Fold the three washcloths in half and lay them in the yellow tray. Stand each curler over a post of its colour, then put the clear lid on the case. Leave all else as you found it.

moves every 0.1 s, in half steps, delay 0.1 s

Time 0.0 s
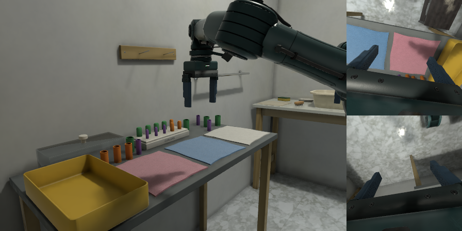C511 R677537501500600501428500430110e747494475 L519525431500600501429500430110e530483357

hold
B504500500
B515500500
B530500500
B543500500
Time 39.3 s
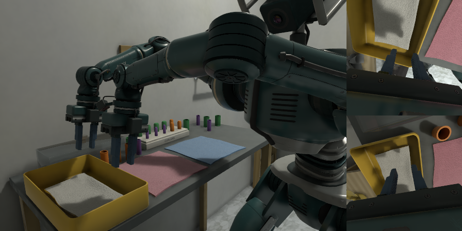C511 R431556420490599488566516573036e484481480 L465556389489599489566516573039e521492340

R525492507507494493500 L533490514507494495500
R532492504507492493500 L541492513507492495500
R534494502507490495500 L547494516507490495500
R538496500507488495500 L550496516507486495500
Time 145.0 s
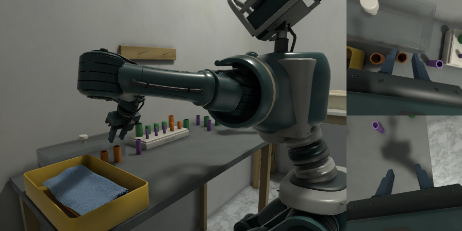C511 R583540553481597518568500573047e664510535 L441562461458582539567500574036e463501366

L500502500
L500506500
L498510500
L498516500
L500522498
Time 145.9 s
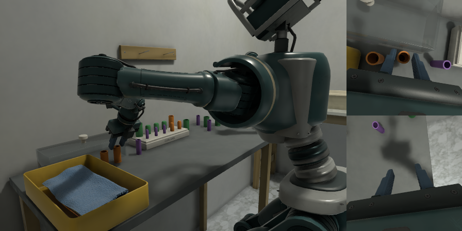C511 R583540553481597518568500573047e664510535 L441569461458582539567500574036e463503367

L500516500
L500508500
hold
hold
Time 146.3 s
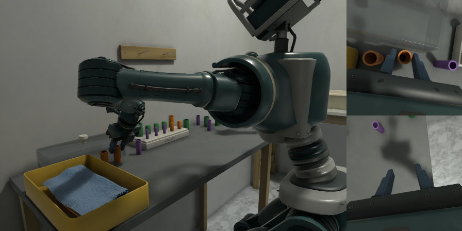C511 R583540553481597518568500573047e664510535 L441572461458582538567500574036e462504368

hold
L500500500500500500495
hold
L500500500500500500495
hold
L500500500500500500495
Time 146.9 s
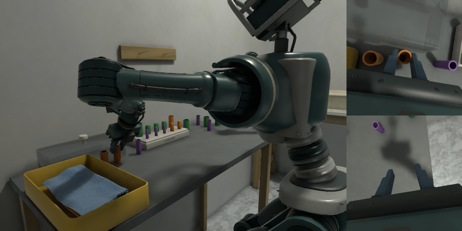C511 R583540553481597518568500573047e664510535 L441572461458582538567500574028e462505368

hold
L500500500500500500495
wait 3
L500496500
L500490500
L500486500
L500484500
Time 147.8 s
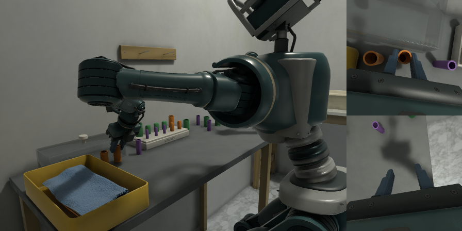C511 R583540553481597518568500573047e664510535 L441571461458582538567500574027e462504368

L500482500
L500478500
L500474500
L500470500e504484498
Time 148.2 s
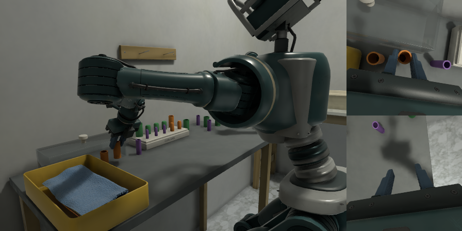C511 R583540553481597518568500573047e664510535 L441567461458582538567500574027e463503367

L500466502
L502462504
L502460504
L505458507
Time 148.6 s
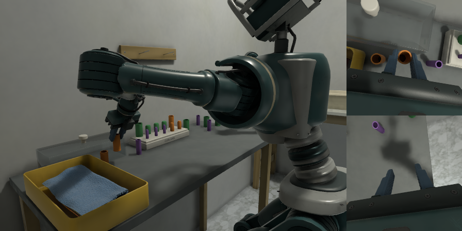C511 R583540553482597518568500573047e664510535 L441559461458582538567500574027e464500366

L509458513
L514462520
L519474526
L523486531
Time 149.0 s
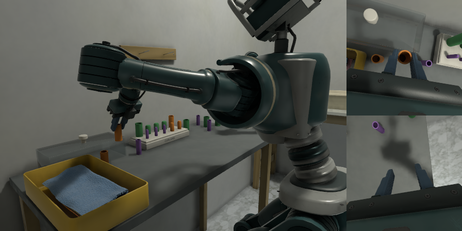C511 R583540553482597518568500573047e664510535 L443551464458582538567500574027e464497368

L524496533
L526500533e494482538
L526500533e495482540
L526500535e495486540
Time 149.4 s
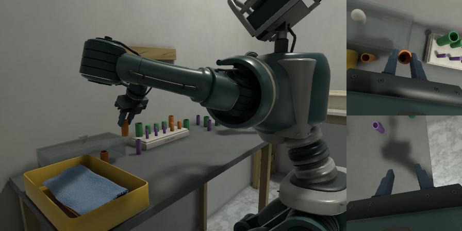C511 R583540553482597518568500573047e664510535 L449549471458582538567500574027e462494376

L526502537e497488546
L528500538
L530498538
L530500538
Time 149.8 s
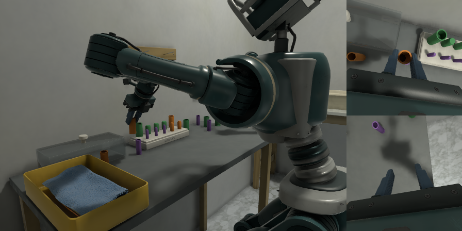C511 R583540553482597518568500573047e664510535 L455549480458582538567500574027e461490388

L530502540
L530500540
L530500540
L530500540e508488549
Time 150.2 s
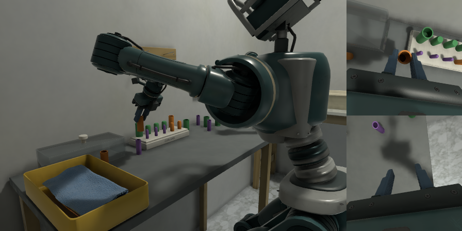C511 R583540553482597518568500573047e664510535 L461549488458582538567500574027e462489397

L531500542e512486552
L531498542
L531500542
L531500542502502500500
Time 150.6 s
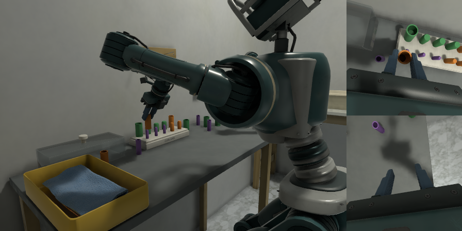C511 R583540553482597518568500573047e664510535 L468549497458582538567500574027e464487408

L531500542
L531500542
L531500542
L531500542
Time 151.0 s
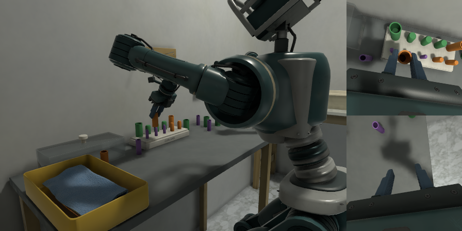C511 R583540553482597518568500573047e664510535 L476549507458582539568500573027e468487421

L531500542e525494547
L531500542
L529498542500500502500
L529500542
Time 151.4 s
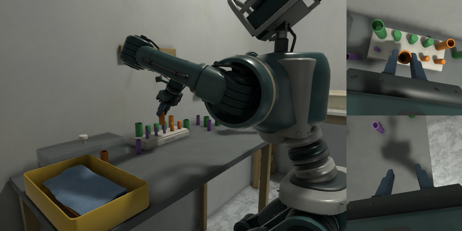C511 R583540553482597518568500573047e664510535 L482549516458582539568500573027e472486429

L531500542
L530500540
L528500538
L528500538
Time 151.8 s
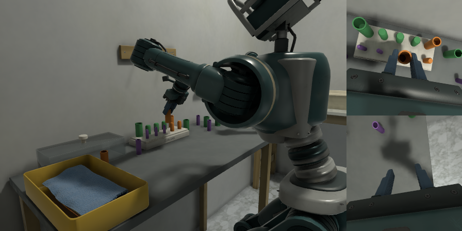C511 R583540553482597518568500573047e664510535 L489549525457582539568500574027e478488439

L528500538
L526500535
L523500531
L521500527
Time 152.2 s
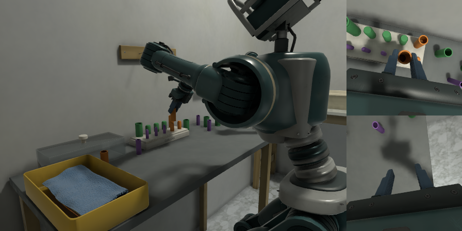C511 R583540553482597518568500573047e664510535 L496549534457582539568500574027e486490448

L519500524
L516500520
L512500518
L512502516
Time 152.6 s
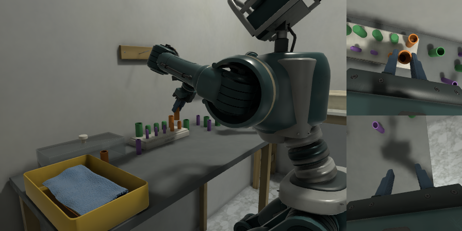C511 R583540553482597518568500573047e664510535 L500549539457582539568500574027e490491452

L511506513
L509510511
L505510509
L503508506
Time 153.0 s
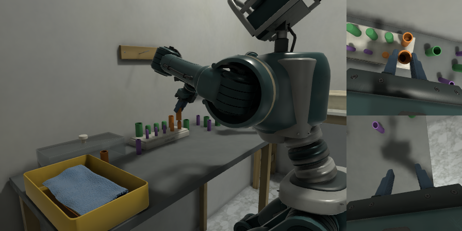C511 R583540553482597518568500573047e664510535 L502550541457582539568500574027e492493454

hold
L500502500
hold
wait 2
L500502500
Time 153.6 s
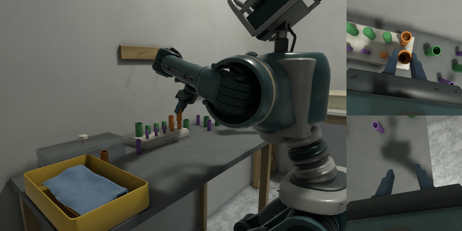C511 R583540553481597518568500573047e664510535 L502551542457582539568500573027e493493454

L500506500500498498500
L500510500
L500510500
L500510500
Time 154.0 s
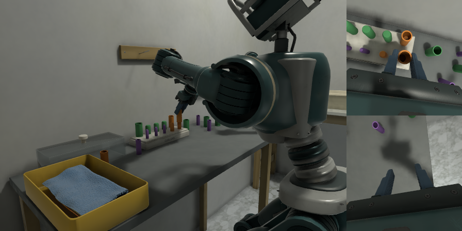C511 R583540553481597518568500573047e664510535 L502553542458582539567500574027e492494454

L500510500
L500510500
L500510500
L500510500
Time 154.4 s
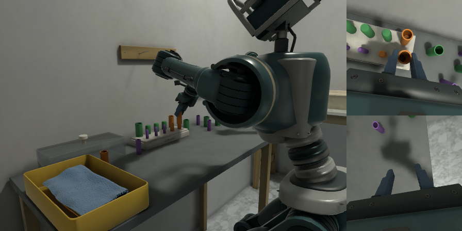C511 R583540553481597518568500573047e664510535 L502555542458582539567500574027e492495455

L500510500
L500510500
L502510500
L502510500
